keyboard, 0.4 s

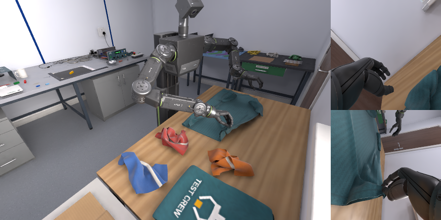R 317 532 657, 50 76 -42, 81 -24 53, 0, tips 14 43 100, 19 52 106, 2 47 104, -10 43 102, -24 45 92. L 640 489 1021, 42 84 -35, -64 55 54, 24, tips 10 -21 105, 20 -58 105, 3 -57 105, -11 -57 102, -23 -58 92. Base. Camera 1412, -1 54 84, 100 3 0

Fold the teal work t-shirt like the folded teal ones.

L> d13 f23 s11 i8 j9 z16 thumb 1 6 0 index -2 -6 0 middle 0 -6 0 ring 0 -7 0 little 0 -7 0
